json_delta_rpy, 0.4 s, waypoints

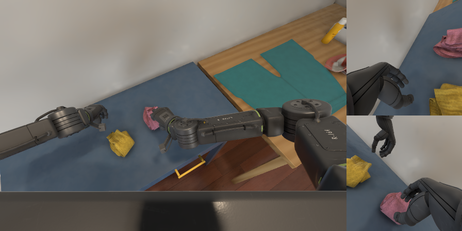R 414 61 210, 23 19 -95, 75 59 30, 32, tips 13 17 104, 17 61 105, 3 62 105, -10 62 102, -23 63 92. L 420 274 214, 0 0 -100, -100 0 0, 24, tips 13 -21 104, 18 -58 106, 3 -58 106, -11 -58 102, -23 -60 91. Base. Head 0 60. Camera 123 3 778, 50 0 -87, 0 -100 0

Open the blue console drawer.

{"right": {"position": {"x": 0.0, "y": 0.1, "z": 0.0}, "thumb": {"thumb_x": 0.2, "thumb_y": -0.5, "thumb_z": -0.2}, "middle": {"middle_x": 0.0, "middle_y": -0.1, "middle_z": -0.4}, "ring": {"ring_x": 0.3, "ring_y": -0.2, "ring_z": 0.3}, "little": {"little_x": 0.1, "little_y": 0.0, "little_z": 0.0}}, "left": {"position": {"x": -0.1, "y": 0.2, "z": -0.2}, "thumb": {"thumb_x": 0.1, "thumb_y": 0.2, "thumb_z": 0.0}, "index": {"index_x": -0.1, "index_y": 0.3, "index_z": 0.3}, "middle": {"middle_x": 0.5, "middle_y": 0.0, "middle_z": -0.2}, "little": {"little_x": 0.1, "little_y": -0.3, "little_z": 0.0}}, "base": {"forward": -97.1, "left": -50.6, "turn_left": -4.4}, "head": {"pan": -0.1, "tilt": 0.0}}
